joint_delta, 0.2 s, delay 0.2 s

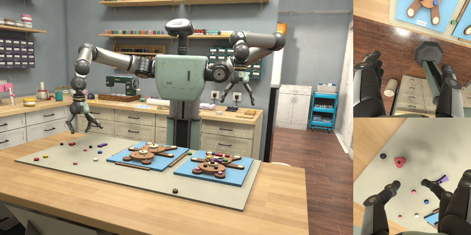R joints 118 55 -131 93 -71 15 -9, 537 -413 953, 1 1 -100, -69 73 1, 47, tips 0 -36 145, 23 103 129, 0 29 147, -23 102 129. L joints 167 60 -145 130 -84 35 -125, 372 350 1133, 0 0 -100, 0 -100 0, 126, tips 0 76 145, 23 -74 147, 0 -74 147, -23 -74 147. Torso joints 743. Base. Camera 1864 349 1324, -96 -20 -19, -21 98 4

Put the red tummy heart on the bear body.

R441531513434514477380494t500504499i500500499m500500500r500501500 L500500500500500499500500 B500500500
